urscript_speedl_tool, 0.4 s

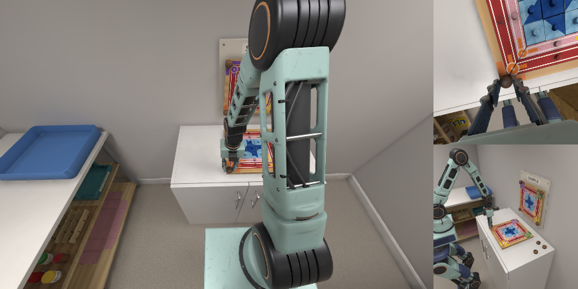R 63 664 400, 0 100 -1, 100 0 2, 32. Base. Camera 1509, 0 77 63, 100 0 0

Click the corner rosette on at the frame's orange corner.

speedl(in_tool([0.000, 0.000, -0.008, 0.00, 0.00, 0.00]), a=5)
rq_move(254)
set_base([0.000, 0.000, 0.000])
